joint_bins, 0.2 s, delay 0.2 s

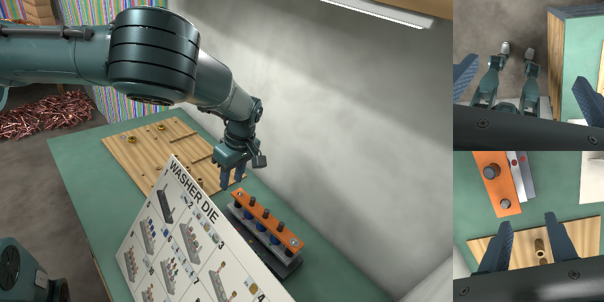R joints 69 134 -109 94 -76 55 -69, 17 -661 152, 0 0 -100, -38 93 0, 38. L joints 116 8 -92 75 114 -98 68, 457 -15 438, 0 0 -100, 0 -100 0, 110. Torso joints 486. Base. Camera -429 -430 637, 72 -33 -62, -33 -94 12

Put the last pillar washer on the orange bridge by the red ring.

118 115 141 145 118 126 163 88 128 128 128 128 128 128 128 255 128 128 128 128
